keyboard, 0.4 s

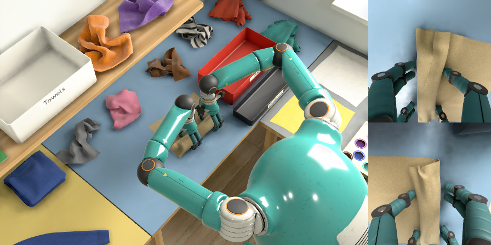R 40 1596 1109, 1 100 -2, 73 -2 -69, 57, tips 0 -37 146, 12 37 147, -12 36 147. L -46 1594 1025, 1 100 0, -73 1 68, 57, tips 0 37 146, 12 -37 147, -12 -37 147. Base. Camera 1614, -3 82 57, 100 4 0

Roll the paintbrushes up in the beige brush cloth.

R> d2 s2 x11 thumb 0 5 0 index 0 -5 0 middle 0 -5 0 L> d2 s2 x11 thumb 0 -4 0 index 0 4 0 middle 0 4 0
